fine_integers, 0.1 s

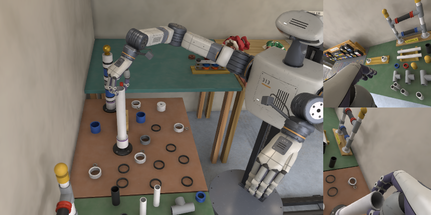R 585 -453 349, 1 1 -100, 100 0 1, 33, tips 15 21 124, 24 69 125, 6 69 125, -10 43 56, -22 42 51. L 589 209 416, 0 0 -100, -100 0 0, 96, tips 15 12 123, 21 -106 124, 4 -106 125, -13 -107 122, -28 -104 102. Camera 1148 368 1015, -56 -56 -61, -73 68 5
58508,-45267,34866,22231,22183,204,3267,1531,2110,12412,2440,6900,12513,553,6854,12502,-1005,4332,5554,-2185,4199,5063,58921,20891,41573,22212,-22196,-14,9600,1509,1200,12309,2107,-10565,12423,401,-10619,12530,-1251,-10690,12154,-2811,-10438,10221

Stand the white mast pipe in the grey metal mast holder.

58486,-45254,34679,22230,22180,203,1787,1732,4738,11611,2246,5541,12130,530,5540,12005,-1017,4361,5531,-2116,4117,5138,58896,20906,41587,22197,-22212,-6,9600,1509,1200,12309,2107,-10565,12423,401,-10619,12530,-1251,-10690,12154,-2811,-10438,10221
